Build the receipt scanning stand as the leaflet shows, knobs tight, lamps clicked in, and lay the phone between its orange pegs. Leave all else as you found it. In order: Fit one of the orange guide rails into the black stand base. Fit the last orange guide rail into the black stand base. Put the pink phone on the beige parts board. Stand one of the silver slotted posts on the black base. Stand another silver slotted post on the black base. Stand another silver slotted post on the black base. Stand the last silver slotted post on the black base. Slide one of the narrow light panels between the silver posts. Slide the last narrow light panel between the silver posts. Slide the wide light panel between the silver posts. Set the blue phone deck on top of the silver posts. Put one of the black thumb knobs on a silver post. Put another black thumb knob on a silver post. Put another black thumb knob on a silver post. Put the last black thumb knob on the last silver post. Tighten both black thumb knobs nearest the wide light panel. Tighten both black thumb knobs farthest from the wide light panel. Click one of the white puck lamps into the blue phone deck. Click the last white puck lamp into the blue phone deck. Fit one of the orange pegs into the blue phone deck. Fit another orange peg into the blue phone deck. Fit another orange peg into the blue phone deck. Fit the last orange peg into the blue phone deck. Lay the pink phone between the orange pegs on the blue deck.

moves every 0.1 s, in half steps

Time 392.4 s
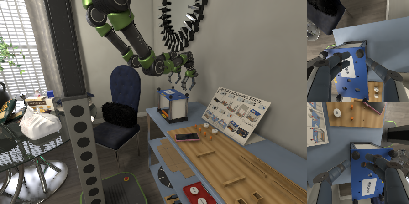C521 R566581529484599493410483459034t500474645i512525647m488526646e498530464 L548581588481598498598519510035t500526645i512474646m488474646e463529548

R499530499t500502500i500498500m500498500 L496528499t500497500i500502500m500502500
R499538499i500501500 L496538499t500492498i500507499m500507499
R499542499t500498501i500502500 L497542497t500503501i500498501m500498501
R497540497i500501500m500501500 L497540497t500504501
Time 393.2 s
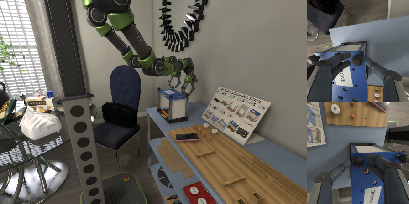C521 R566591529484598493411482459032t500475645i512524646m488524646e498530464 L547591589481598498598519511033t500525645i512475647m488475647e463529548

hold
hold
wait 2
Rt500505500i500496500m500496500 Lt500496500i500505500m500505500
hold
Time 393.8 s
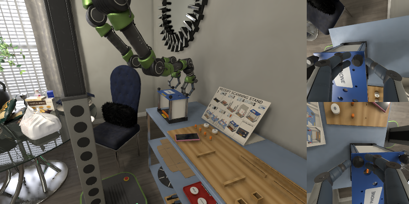C521 R566591529484598493411483459031t500476645i512524646m488524646e498530464 L547591589481598498598519511031t500524645i512476647m488476647e463529548

Rt500505500i500496500m500496500 Lt500496500i500505500m500505500
Rt500505500i500496500m500496500 Lt500496500i500505500m500505500
Rt500505500i500496500m500496500 Lt500496500i500505500m500505500
Rt500501500i500496500m500496500 Lt500501500i500506500m500501500
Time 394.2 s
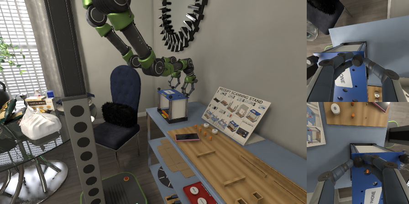C521 R566591529484598493411483459021t500482646i512519647m488519646e498530464 L547591589481598498598519511022t500520646i512482647m488481647e463529548

Rt500502499i500499500m500499500 Lt500499499i500501499m500502499
Rt500505498i500497499m500498499 Lt500495498i500503498m500504498
Rt500509497i500495498m500496498 Lt500491497i500504498m500506498
Rt500509497i500494498m500494498 Lt500493498i500504499m500505499
Rt500509497i500494498
hold
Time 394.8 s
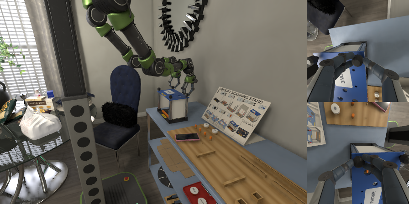C521 R566591529484598493411483459018t500483645i512518646m488518646e498530464 L547591589481598498598519511020t500519645i512483647m488482647e463529548

Lm500506498
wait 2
R498498496500522500500 L500498497500522500500
R498498496500548500500 L498498496500548500500t500494498i500505498
R498498493500586500500 L497498494500586500500
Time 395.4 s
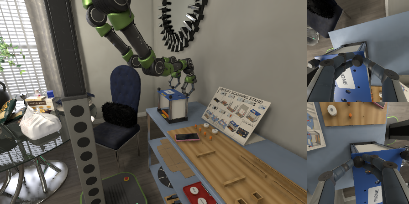C521 R566591529483598495406482471018t500483645i512518646m488518646e498530464 L547592588480598501598520498020t500520645i512484646m488482647e463529549

R498498493500614500500 L496498493500616500500t500493498
R498498493500636500500 L496498493500636500500m500506498
R498498493499646499500 L496496493499646499500
R498498493499650499500 L496496493499648499500t500492498m500507498
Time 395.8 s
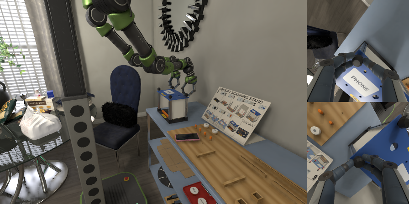C521 R566591528482598506406481529018t500483645i512518646m488519646e500528467 L547592588484598512579520443019t500519645i512484646m488482647e465526551

R497498494499650499500 L496498493499650499500
R496498493499650499500 L496496493497650500500
R494498495497650500500 L494498495499650501500i500505498
R494498495497650500500 L493496496499650501500
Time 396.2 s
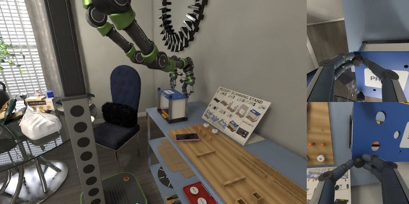C521 R566591528493598517464482591018t500483645i512518646m488519646e503522471 L546592588499598520505520402019t500519645i512484646m488482647e469522553

R494498495497650500500 L493498496499650501500
R494498495497650500500 L493498499499650501500
R493498496499650501500 L493496499499650501500
R493498496499650501500 L493496499499650501500
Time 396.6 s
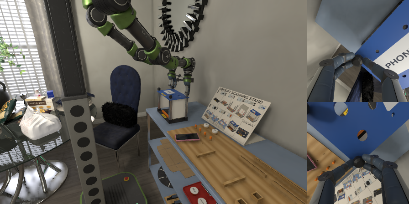C521 R565592529508598517540482590018t500483645i512518646m488519646e508516474 L546592588514598515433520428019t500519645i512484646m488482647e474517554

R494498497499650501500 L494496500500650503500
R494498497499650501500 L494498500500652503500
R496498499499650501500 L496498502500652503500
R496498499500652503500 L496498502500652503500
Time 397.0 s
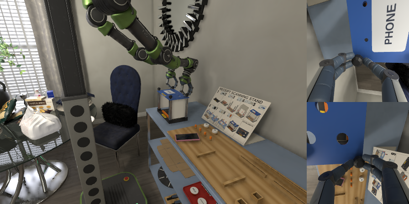C521 R565592529517598506592482534018t500483645i512519646m488519646e510516473 L546592589520598500402520498019t500519645i512484646m488482647e475516552

R494498500500652503500 L496496502501650501500
R496498502501652501500 L496496502501650501500
R497498500501650501500 L499496501501650501500
R499498501501650501500 L499498501501650501500
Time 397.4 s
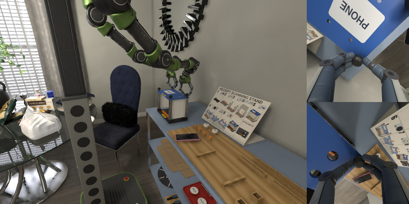C521 R565592529516598492589482457018t500483645i512519646m488519646e509520469 L546592589514598486430520569019t500519645i512484646m488482647e473520550

R500498500501650501500 L500498500503650500500
R500498500500652500500 L500498500503650500500
R500498500501652499500 L501498499503652500500
R500498500501650499500 L501496499503652500500
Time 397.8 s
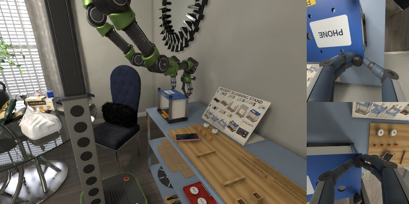C521 R566592529505598482530482407018t500483645i512518646m488519646e505526464 L547592589499598480501520598019t500519645i512484646m488482647e468525547

R500498500501642499500 L503498500501644499500
R500498500503606500500 L503496500501606499500
R500498500
hold
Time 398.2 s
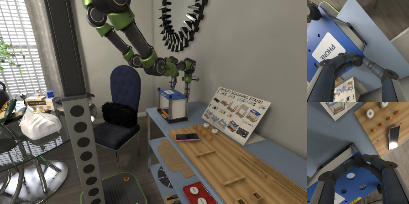C521 R566592529495598483478483404018t500483645i512519646m488519646e501530462 L547592589489598484552519583019t500519645i512484646m488482647e465528547

Rt500507498i500493498m500493498 L499498499501508499500
hold
hold
hold
hold
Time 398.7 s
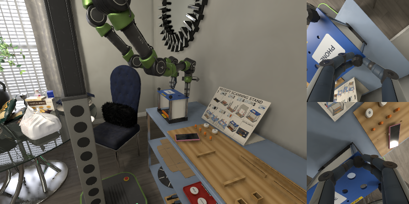C521 R566592529495599483476483404018t500483645i512518646m488518646e501530462 L547592589490598484553519582019t500519645i512484646m488482647e465528547

Rt500506498i500495498m500495498 Lt500494498i500504499m500506498
R497498497499498499500t500502499i500498499m500498499 L497496497500498500500t500498500i500501500m500502500
R497498497499494499500t500499500i500501500m500501500 L497496497500494500500t500501500i500499500m500499500
R497496497500482500500t500498500i500502500m500502500 L496496499500482500500t500502500i500498500m500498500
R497496497500446500500t500497500i500503500m500503500 L494496497500446500500t500503500i500497500m500497500
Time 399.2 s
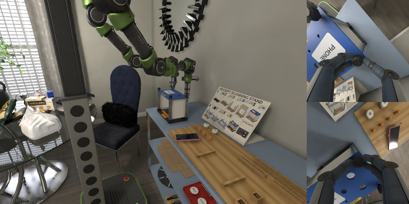C521 R566591529496598483481482403022t500481645i512520646m488520646e501530462 L547592589490598484549519585023t500521645i512482647m488480647e465528547

R494494497500406500500t500496500i500504500m500504500 L493494499500406500500t500504500i500496500m500496500
R494496497500376500500t500494500i500504500m500504500 L493494499500376500500i500495500m500495500
R493496496501360501500 L494494500500360500500i500496500
R494496497501354501500 L493496499501354501500t500501500i500497500m500498499
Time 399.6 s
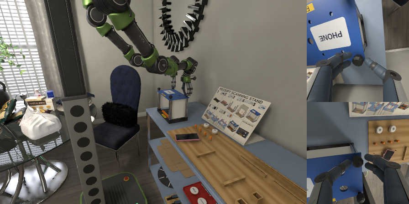C521 R565591529508598483541481411032t500475645i512524646m488524646e504527464 L546591589502598480490520597031t500525645i512477647m488475647e467526547

R494496497503352503500 L493498499501352501500t500501500
R494496497503352503500 L494496497501352501500
R493498496501352501500 L493496496501352501500
R494496495501352501500 L493496496501350501500
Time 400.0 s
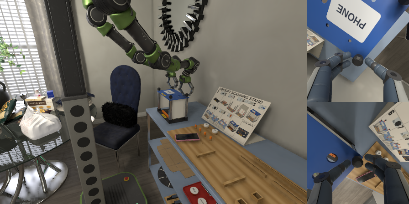C521 R565591529517598494592482466033t500474645i512524646m488524646e508522467 L546591589516598488424520562033t500525645i512476647m488475646e472521549

R493498493500350503500 L493496496501350501500
R496496493500352503500 L494498495501352501500
R497496492499352501500 L496496493499352501500
R497496492499352501500 L496498493499352501500
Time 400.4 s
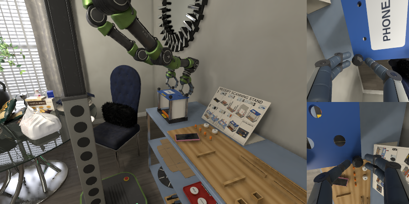C521 R566591528516598508589482542033t500474645i512524646m488524646e510517472 L546591588520598503403520489033t500525645i512476647m488475646e475517552

R498496493499350501500 L496496493499352501500
R498498493499350501500 L496496493499352501500
R500496494499352501500 L497496494499352501500
R500498494500352500500 L498496493500350500500
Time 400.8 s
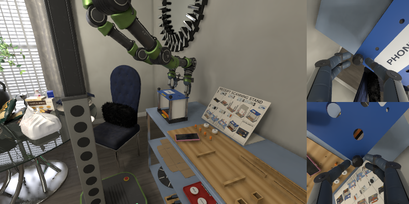C521 R566591528506598517533482593033t500474645i512524646m488524646e509516474 L547591588512598516439520423033t500525645i512476647m488475646e474516554

R500498494499352499500 L498498493499350499500
R500498494499350499500 L500498494499350499500
R501496496499350499500 L501496496499350499500
R500498497499350499500 L501496496499352499500
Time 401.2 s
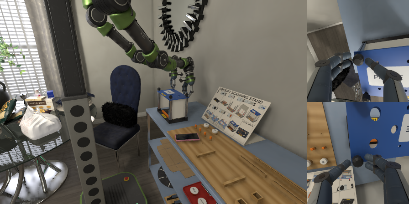C521 R566591528491598517457481588033t500474645i512524646m488524646e505521472 L547591588497598520512521403033t500525645i512476647m488475646e470521553

R501498499499352499500 L501498496499352499500
R501498499500352497500 L503498497499352499500
R501498499500352497500 L501498499499352499500
R500498500501352499500 L503498500500352497500
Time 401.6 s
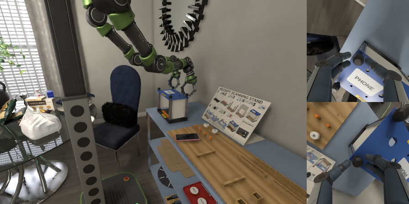C521 R566591529482598506407481532033t500474645i512524646m488524646e501526468 L547591588483598512578521440033t500525645i512476647m488475646e466525551

R501498501501354499500 L501500499500356497500
R501500501501374499500 L503500500501374496500
R501502501503398497500 L500502500501398496500
R501502499503434497500 L500500500501434496500
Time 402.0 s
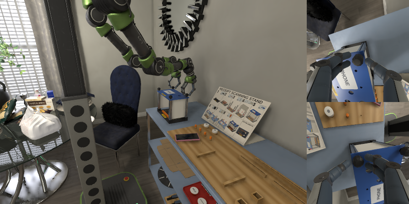C521 R566591529482598495406481473033t500474645i512524646m488524646e499529465 L547591588480598501598520495033t500525645i512476647m488475646e464528549

L499500499501464499500
hold
hold
hold
hold
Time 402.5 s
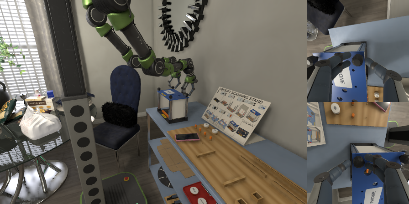C521 R567591529484598493411482458033t500474645i512524646m488524646e499530464 L547592589481598498598519511033t500525645i512476647m488475646e463529548

Rt500504500i500496500m500497500 Lt500496500i500504500m500503500
Rt500505500i500495500m500496500 Lt500495500i500505500m500504500
Rt500505500m500496500 Lt500495500i500505500m500504500
Rt500505500i500495500m500496500 Lt500495500i500505500m500504500
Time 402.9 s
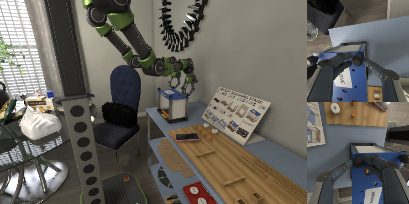C521 R566591529484598493411482458024t500479645i512520646m488520646e499530464 L547592589481598498598519511024t500521646i512481647m488479646e463529548

Rt500505500i500495500m500496500 Lt500495500i500505500m500504500
Rt500502500i500495500m500496500 Lt500501500i500505500m500504500
Ri500499500m500499500 Lt500498499i500502499m500501500
Rt500505498i500497499m500498499 Lt500494498i500503498m500502499
Rt500509497i500495498m500496499 Lt500490497i500505498m500504499
Rt500509496i500493497m500494498 Lt500490497i500506498m500505498
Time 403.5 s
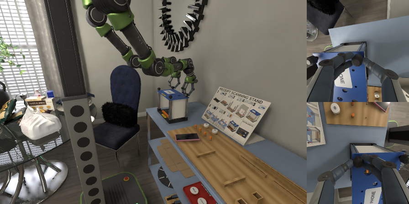C521 R566592529484598493411482458019t500482645i512518647m488519646e499530464 L547592589481598498598519511020t500518645i512482647m488481646e463529548

Rt500509497m500493498 Li500507498m500506498
Ri500493498
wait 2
R497498497500522500500 L498496496500522500500
R498498496500548500500 L498498496500548500500
R497498494500586500500 L497498494500586500500
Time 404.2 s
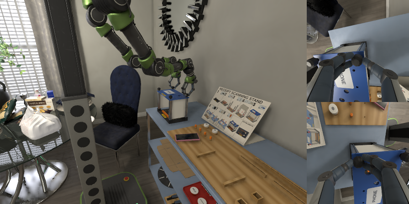C521 R566592529483598494408482466019t500482645i512518647m488518646e499530464 L547592588481598500598519502019t500518645i512482647m488481646e463529548

R498498493499614499500 L496498493500614500500
R498498493499636499500 L496498493500636500500
R498498493499646499500 L496498493499644501500
R498498493499650499500 L497496494497648500500
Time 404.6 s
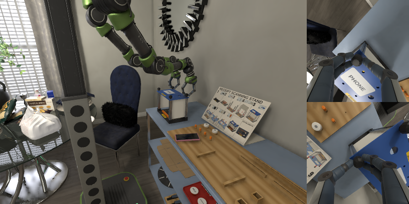C521 R566592528482598506406482529019t500482645i512518647m488518646e500528467 L547592588484598512580520443019t500518645i512482647m488481646e465527550

R498498493499650499500 L496498493497650500500
R496498493497650500500 L494496495497650500500
R494498495497650500500 L493498496497650500500
R494498495497650500500 L493496496499650501500
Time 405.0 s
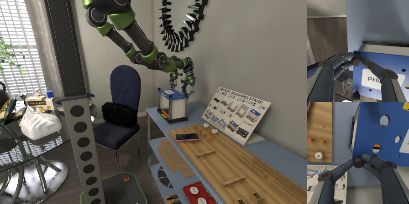C521 R566592528490598516446482582019t500482645i512518647m488518646e504522471 L547592588495598520525520405019t500518645i512482647m488481646e469522553

R494498495497650500500 L493496496499650501500
R494498495497650500500 L493498496499650501500
R493498496499650501500 L493498499499650501500
R493498496499650501500 L493498499499650501500
